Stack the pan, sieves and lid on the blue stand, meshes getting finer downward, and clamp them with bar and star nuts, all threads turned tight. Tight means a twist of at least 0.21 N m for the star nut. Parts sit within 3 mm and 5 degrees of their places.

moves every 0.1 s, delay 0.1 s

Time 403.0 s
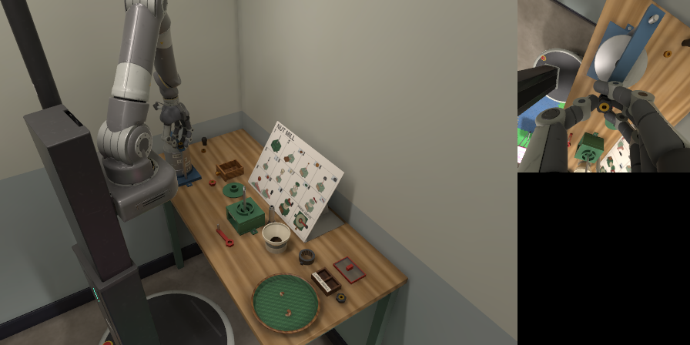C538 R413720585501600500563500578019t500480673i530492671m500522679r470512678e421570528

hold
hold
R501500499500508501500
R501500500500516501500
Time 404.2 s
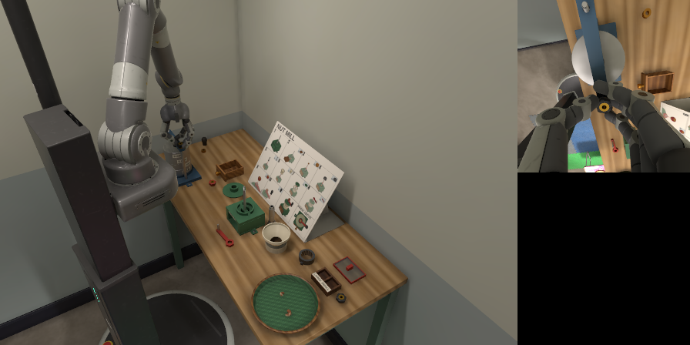C538 R415720586500600500597500525018t500480673i530492671m500521679r470513678e416570529

R501500499500519500500
R501500498500519500500
R501500498500519500500
R500500498500519500500
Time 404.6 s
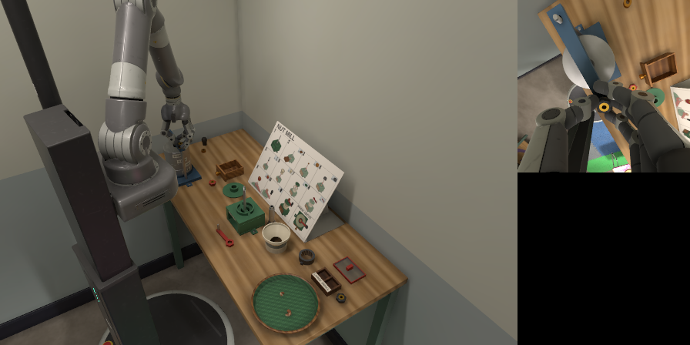C538 R415720586500600500600500497018t500480673i530492671m500521679r470513678e414570529

R500500498500518500500
R500500498500518501500
R500500498499519501500e499500501
R500500498499519500500
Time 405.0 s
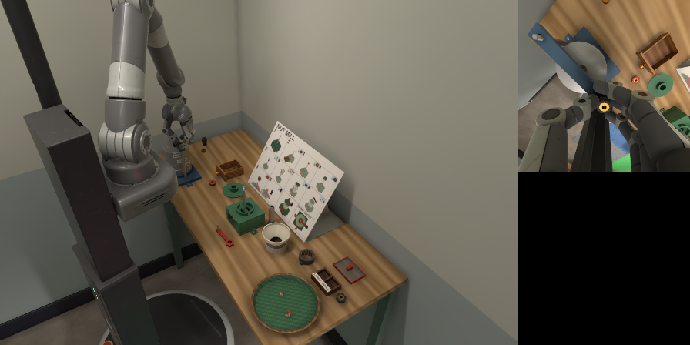C538 R416720586500600500595500470018t500480673i530492671m500521679r470513679e412570530

R500500498500519500500t500522490r500479490
R500500498500519500500
R499500498500519500500
R499500498500520500500
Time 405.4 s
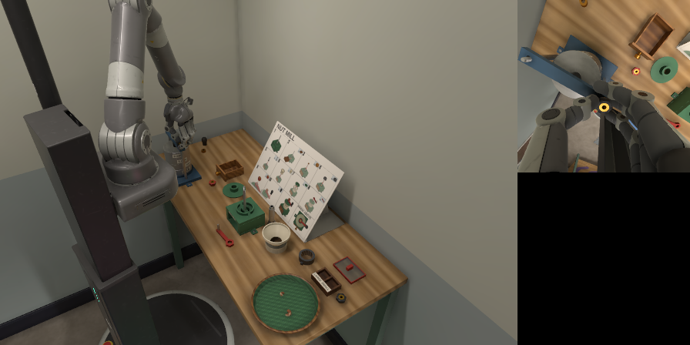C538 R417720586500600500584500446018t500480673i530492671m500521679r470515679e410570530

R499500497500520500500
R498501497499519501500m500480492r500475489
R496501497499519501500
R496501497500519500500
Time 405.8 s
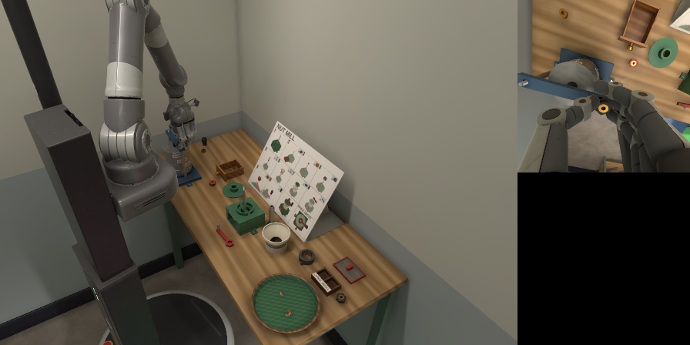C538 R418720586500600500565500424014t500481673i530492671m500518678r470517679e408570530

R496501497500519500500m500482493r500473488
R496501497500518500500
R496502498499512500500
hold
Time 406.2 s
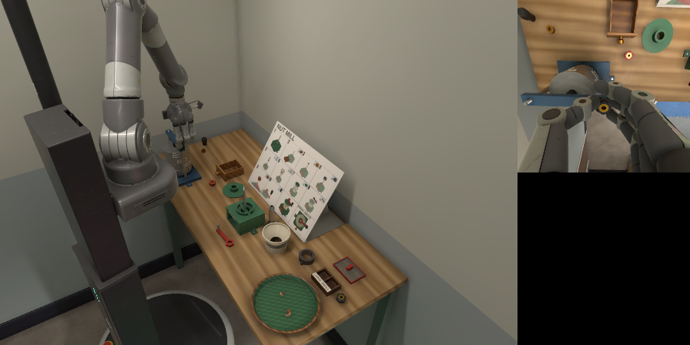C538 R419720585500600500546500411012t500482672i530492671m500517678r470516679e406569530

Rt500519492r500473487
hold
R494502499500501500500
R494502499500508500500
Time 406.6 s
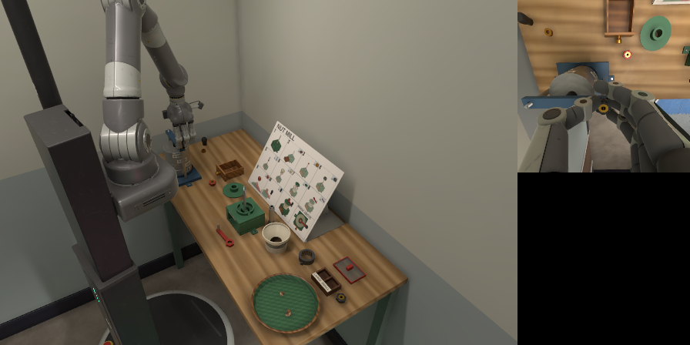C538 R419719585500600500545500411011t500483672i530492671m500517678r470516680e406569530

R494502498499515501500t500517493r500472486
R494502498499519501500
R493503498499520500500t500515494r500470485
R493503499499520500500t500518491r500477490
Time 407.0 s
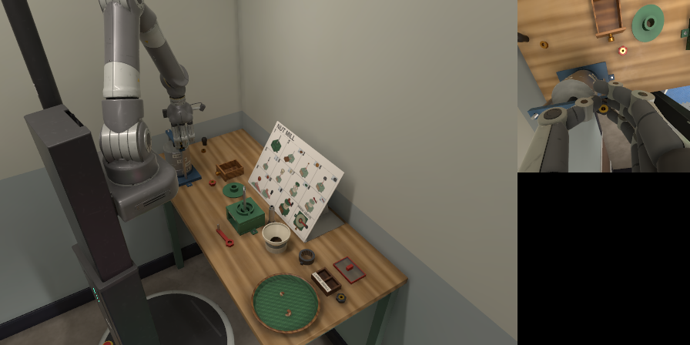C538 R420719584500600501521500402003t500488670i530492671m500514677r470518680e403569529

R491503500499519501500
R491503500499520501500t500516493i500498500m500485494r500474490e496502502
R490503500499519501500
R490503501500512501500
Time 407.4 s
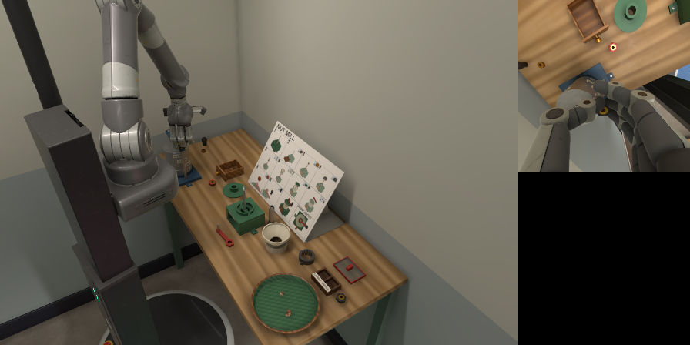C538 R421719583500600500493500400000t500491669i530491671m500511677r470520681e402569529

R489503503t500514494i500498500m500486494r500470489
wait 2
R489503504t500511495m500490495r500477492
R489502504t500504499m500497499r500492498
Rt500499500i500501500m500501500r500501500
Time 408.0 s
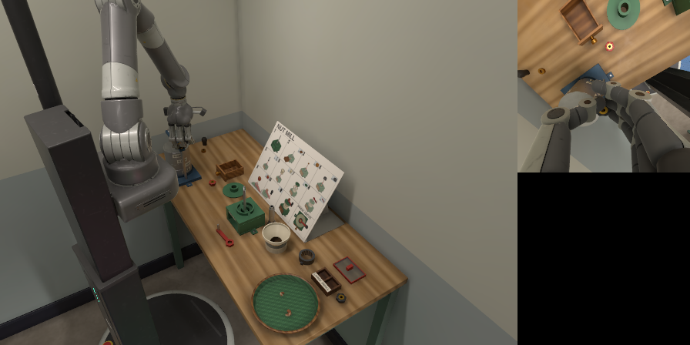C538 R421719583500600500489500401000t500491670i530489671m500511677r470521681e402569529

Rt500498500i500503501m500502500r500502500
R486503503t500496500i500505500m500502499r500502499
R484503501t500495501i500506501m500502499r500503499
R485503500t500480505i500523504m500510499r500509498
